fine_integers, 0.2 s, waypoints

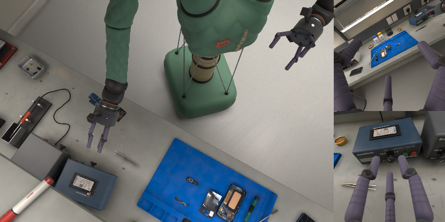R 494 -657 86, 77 -53 -36, -41 -83 37, 39. L 421 25 300, 56 -82 -9, -83 -56 3, 102. Camera 723 -457 1025, -30 9 -95, 26 97 1
49352,-65699,8620,22022,-2241,13326,3946,42068,2478,29985,17216,-8798,15518,10200

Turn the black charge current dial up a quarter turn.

48038,-64818,11620,23024,-2347,12448,6969,42053,2484,29979,17208,-8794,15529,10200
